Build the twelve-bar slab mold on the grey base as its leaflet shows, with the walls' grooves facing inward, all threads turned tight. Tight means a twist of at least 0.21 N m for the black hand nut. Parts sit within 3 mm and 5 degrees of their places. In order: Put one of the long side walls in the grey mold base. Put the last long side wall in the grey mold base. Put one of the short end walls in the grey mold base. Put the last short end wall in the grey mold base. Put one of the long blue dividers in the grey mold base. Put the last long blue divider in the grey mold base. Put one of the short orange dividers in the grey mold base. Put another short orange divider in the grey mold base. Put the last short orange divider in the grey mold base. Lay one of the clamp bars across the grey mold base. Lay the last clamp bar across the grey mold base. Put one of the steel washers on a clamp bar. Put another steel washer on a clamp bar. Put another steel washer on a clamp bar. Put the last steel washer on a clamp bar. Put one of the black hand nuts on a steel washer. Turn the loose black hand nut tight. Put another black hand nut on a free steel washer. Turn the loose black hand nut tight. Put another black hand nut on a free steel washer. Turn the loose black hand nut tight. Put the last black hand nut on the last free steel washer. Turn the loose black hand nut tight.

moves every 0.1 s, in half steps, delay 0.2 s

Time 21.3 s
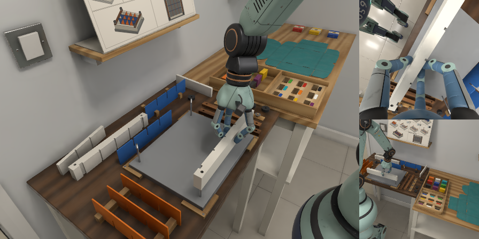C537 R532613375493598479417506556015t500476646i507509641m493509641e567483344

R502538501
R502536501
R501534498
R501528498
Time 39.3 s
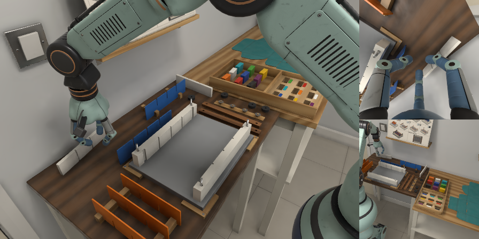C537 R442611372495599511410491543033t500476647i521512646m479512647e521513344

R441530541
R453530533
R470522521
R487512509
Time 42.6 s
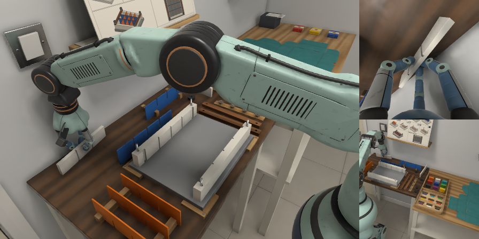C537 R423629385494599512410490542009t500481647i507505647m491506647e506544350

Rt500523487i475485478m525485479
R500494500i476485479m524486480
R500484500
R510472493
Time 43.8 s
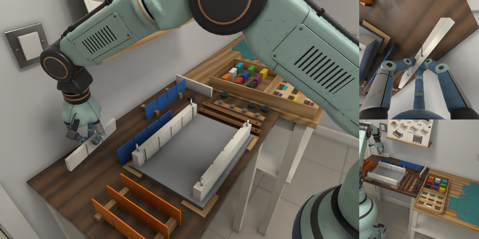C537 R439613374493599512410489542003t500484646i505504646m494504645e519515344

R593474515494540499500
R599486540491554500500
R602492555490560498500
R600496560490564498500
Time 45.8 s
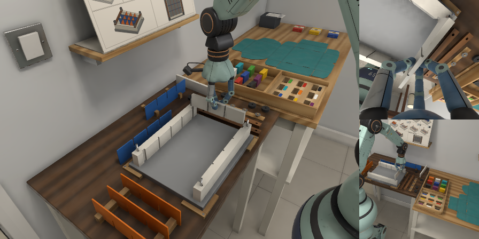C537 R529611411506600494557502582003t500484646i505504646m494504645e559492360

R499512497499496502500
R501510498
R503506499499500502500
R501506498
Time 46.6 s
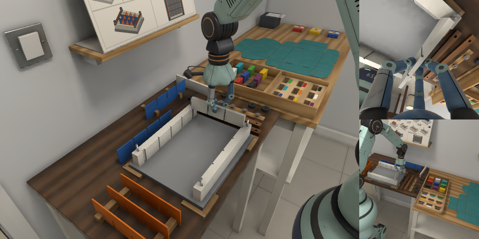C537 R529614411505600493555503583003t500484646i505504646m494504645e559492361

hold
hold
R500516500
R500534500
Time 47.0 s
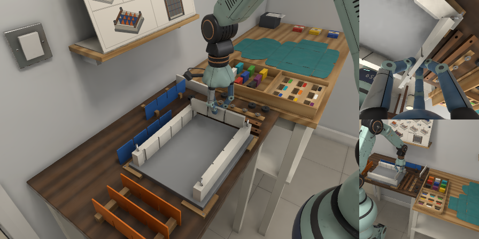C537 R529615411505600493555503583003t500484646i505504646m494504645e558493361

R500540500
R500534500500502500500
R498524499
R498514499
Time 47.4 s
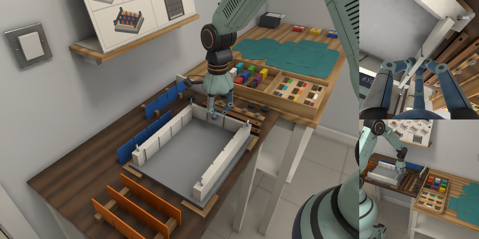C537 R529622411505600493556503583003t500484646i505504646m494504645e556495364

R500506500
hold
hold
R500502500t500511495i487492491m513492492
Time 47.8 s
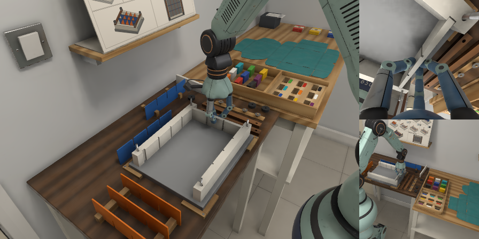C537 R529625411505600493556503583003t500484646i505504646m494504645e555497366

Rt500501500i499500500m501500500
Rt500498500i502501500m498501500
Rt500496500i503502500m497502500
Rt500490500i514507500m488506500
Rt500488500i515507500m488506501
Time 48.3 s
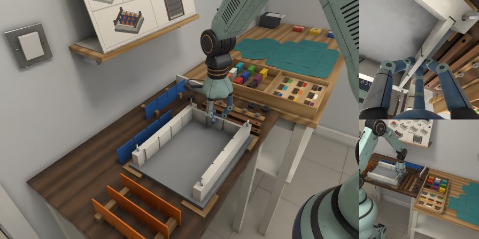C537 R529625411505600493556503583008t500482646i506505646m493505645e555497366

Rt500493500m489506501
Rt500501500
R500488500m497502501
R500466500
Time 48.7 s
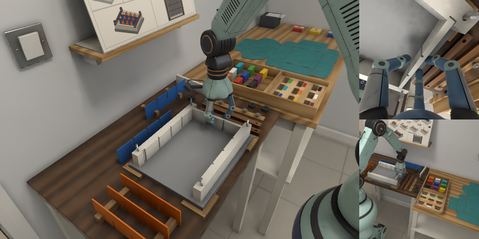C537 R529625411505600493556503583033t500471646i520512646m481511646e555497366

R499454517502500501500
R496456547503502504500m499500500
R493474576505504504500
R490494597505504504500
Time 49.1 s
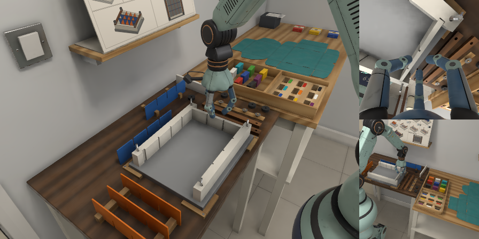C537 R528618414505600494556502583034t500475646i522513646m479513647e557495364

R489506608506504505500
R488510609508506506500
R489508612508506506500
R488508611507504508500
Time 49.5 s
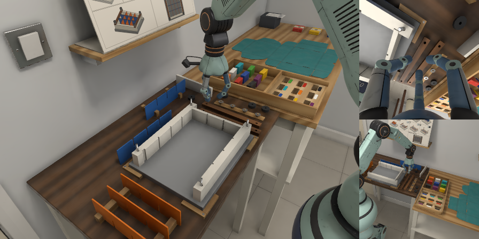C537 R526616435501600498559502581034t500475646i522513646m479512647e557501372

R488510609507504508500
R489510608508506506500
R490510592508504506500
R494514565506502505500
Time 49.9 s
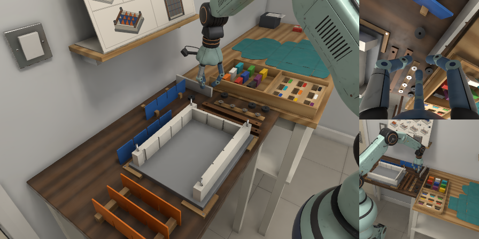C537 R523618460496600502562501578034t500475646i522513646m479512647e556514386

R496512538
R498506514504502502500
hold
hold
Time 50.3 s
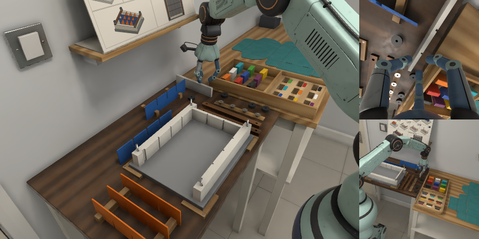C537 R522620472493600505563500577034t500475646i522513646m479512647e556526394

R500520500
R499538502
R499542502
R499534502
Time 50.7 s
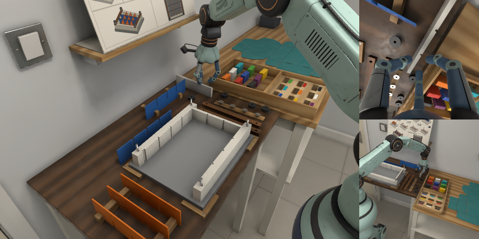C537 R522624472493600506564500577034t500475646i522513646m479512647e556526394

R500520500
hold
hold
Rt500505500i497498500m504497500
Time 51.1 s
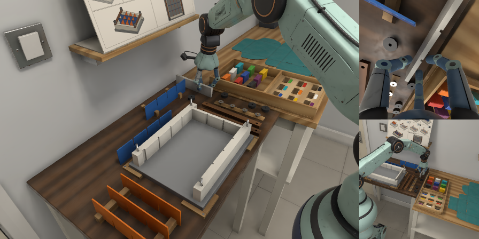C537 R522629473493600506564500577034t500475646i522513646m479512647e555530396

hold
Rt500505500m504497500
Rt500505500i497498500m505498500
Rt500505500i497498500m505498500
Rt500505500i497498500m505498500
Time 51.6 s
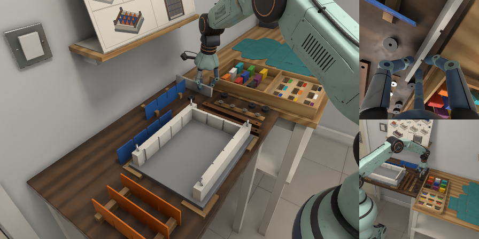C537 R522629473493600506564500577026t500480646i519511646m482510647e555530396

Rt500505500i496498500m505497500
Rt500503500m505497500
Rt500499500i496498501m500499500
Ri498499500
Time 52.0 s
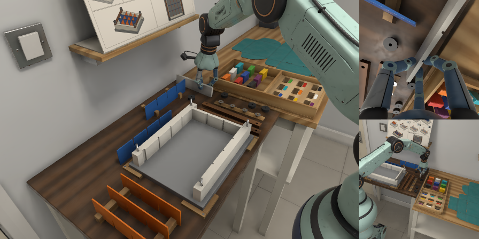C537 R522629473493600506564500577017t500485647i516509646m487508647e555530396

Rt500510495i491494495m511492493
Rt500519490i481489487m521487486
R500498500t500525486i475485481m528483479
R500490500i481487486m521484483
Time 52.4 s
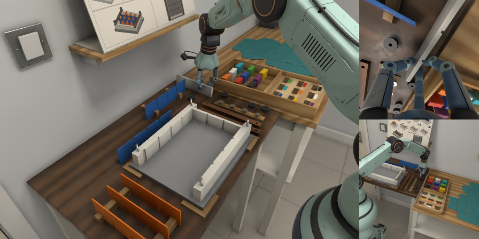C537 R522629473493600506564500577014t500484647i513508646m488507647e555530396

R504480497i484487488m518484485
R519474487i482487486m517483485
R539472474
R555468462
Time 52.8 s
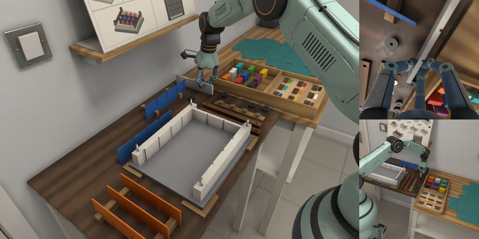C537 R522627473493600506564500577005t500487646i507507643m496507644e556528395

R565470455i482487485m516482485
R563468450
R558466443
R532464427m515481485
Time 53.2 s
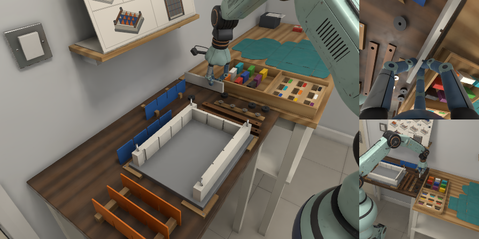C537 R533621465493600506564500577005t500487646i506507643m495507644e561515389

R506462412498498499500
R480460402
R464462402498498499500
R459462399498496499500t501523487m514480486
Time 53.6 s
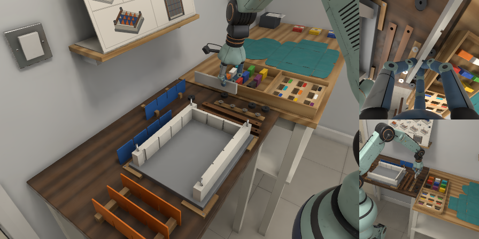C537 R541613449493600507563500577004t500487646i506507643m495507644e565500377

R457464398
R455470397498498499500
R456474396498498499500t500522487i483487486m521485483
R458482396497498501500
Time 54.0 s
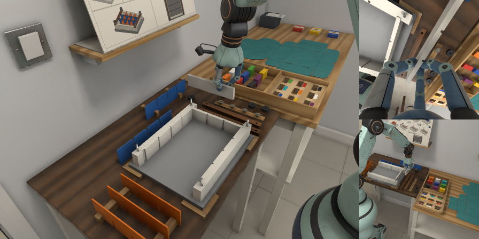C537 R533605427493600507562499579004t500486646i506507643m495506644e565490360

R458488396497498501500
R456494396497496501500
R454502395
R454510395499498502500
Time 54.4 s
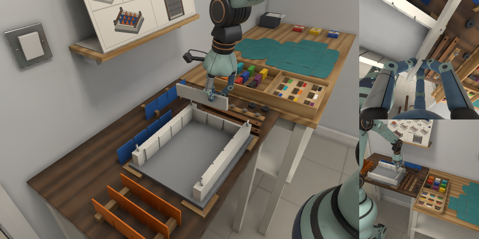C537 R524601404493600506561499579004t500486646i506507643m495507644e567483345

R456516396499496502500
R458520396
R456524396497498501500
R458524396497498501500
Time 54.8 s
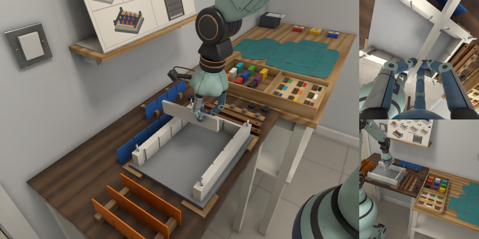C537 R514603382493600507559499581004t500486646i506507643m495507644e568481337

R460524402497498501500
R468524423497498501500
R478522452
R489514477
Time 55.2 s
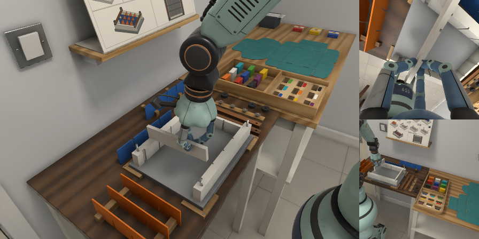C537 R506608359493600506558499582004t500486646i506506643m495507644e564481333

hold
R498500499
hold
R500500500
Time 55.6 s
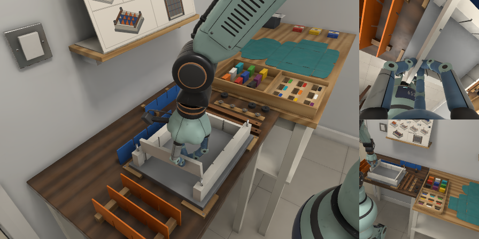C537 R503611353493600506557500582004t500486646i506506643m496507644e561482333

R502502501500500504500
R502504501499502511500
R503506499499504513500
R503506499499504511500
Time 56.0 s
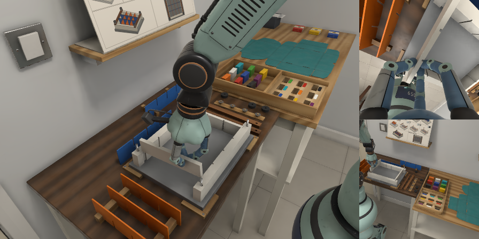C537 R503611353491599505557501582004t500486646i506506643m496507644e561482333

R501506498501502507500
R500504500
R500506500
R500508500
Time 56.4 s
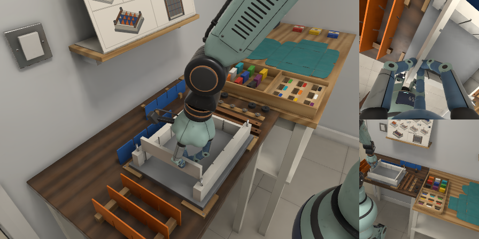C537 R503613353484599505559505581004t500486646i506506643m496507644e563482333

R500510500
R500508500
hold
hold
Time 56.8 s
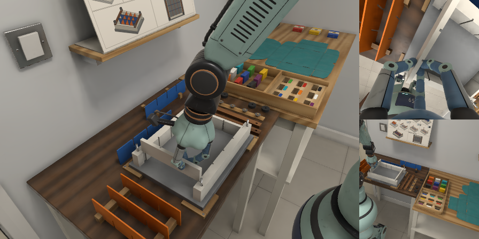C537 R503614353484599505559505581004t500486646i506506643m496507644e561482333

hold
R500518500
R500536500
R500538500
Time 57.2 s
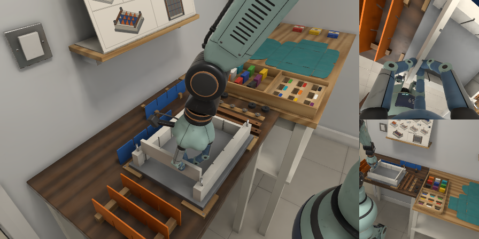C537 R503615353484598506559505581004t500486646i506506643m496507644e561482333

R500532500
R502524501
R502516501
hold
